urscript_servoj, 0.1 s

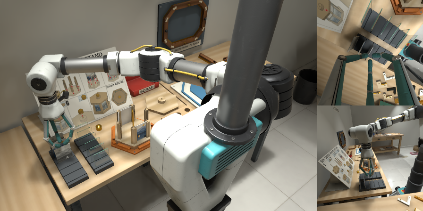R joints 75 0 -83 53 -105 87 55, 574 134 123, -3 0 -100, -100 4 3, 14, tips 0 -13 200, 12 7 200, -11 7 199. Torso joints 457. Camera -220 324 937, 59 -49 -64, -62 -78 3
servoj([1.3046, -0.0015, -1.4509, 0.9280, -1.8374, 1.5193, 0.9632])
rq_move(235)
set_thumb([0.000, -0.013, 0.200])
set_index([0.012, 0.007, 0.200])
set_middle([-0.011, 0.007, 0.199])
set_torso([0.457])

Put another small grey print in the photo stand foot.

servoj([1.2946, -0.0052, -1.4555, 0.9186, -1.8427, 1.5078, 0.9592])
rq_move(236)
set_index([0.011, 0.007, 0.199])
set_middle([-0.011, 0.006, 0.199])
